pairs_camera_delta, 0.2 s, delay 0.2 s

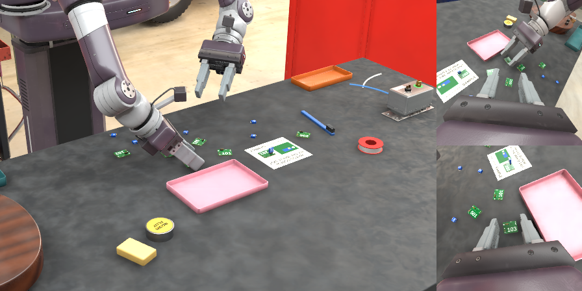R -56 23 1440, 62 52 58, 38 45 -81, 46. L -17 -117 1509, -26 86 -44, -96 -17 24, 43. Camera 1585, 2 -88 -48

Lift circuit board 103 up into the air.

R: position x=+0 y=+0 z=-1 grip=-40 | L: position x=+0 y=+0 z=+0
